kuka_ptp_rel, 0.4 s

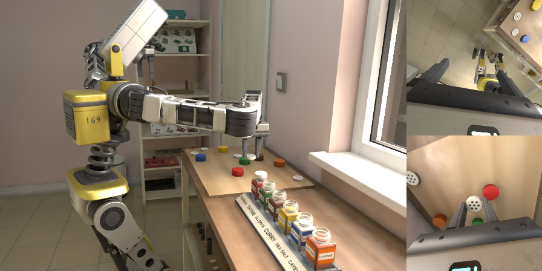R joints 81 60 -79 104 -94 94 -21, 437 -288 92, 0 0 -100, -90 43 0, 35. L joints 159 60 -114 114 -45 110 -125, 280 260 360, 0 0 -100, 0 -100 0, 110. Torso joints 410. Base. Camera -340 -1083 452, 56 79 -25, 82 -58 0

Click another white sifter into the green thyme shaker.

R: PTP_REL {A1 0.46, A2 16.36, A3 3.36, A4 6.41, A5 3.98, A6 1.92, A7 -10.46}
R: GRIP(0.2)
